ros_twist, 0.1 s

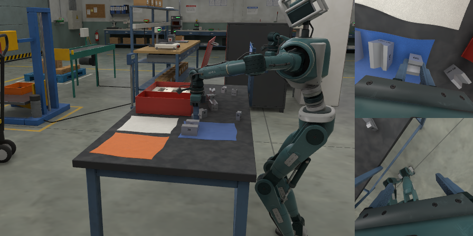R 240 -333 180, -1 0 -100, -33 -94 0, 110. L 453 437 36, 0 0 -100, 25 -97 0, 30. Base. Camera -131 1938 503, 40 -87 -28, -91 -42 1

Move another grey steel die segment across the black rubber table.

right_twist: {linear: {x: 0.000, y: 0.000, z: 0.000}, angular: {x: 0.00, y: 0.00, z: 0.00}}
right_gripper: {position: 0.110}
left_twist: {linear: {x: 0.000, y: 0.001, z: -0.024}, angular: {x: 0.00, y: -0.06, z: 0.00}}
left_gripper: {position: 0.000}
cmd_vel: {linear: {x: 0.000, y: 0.000}, angular: {z: 0.00}}
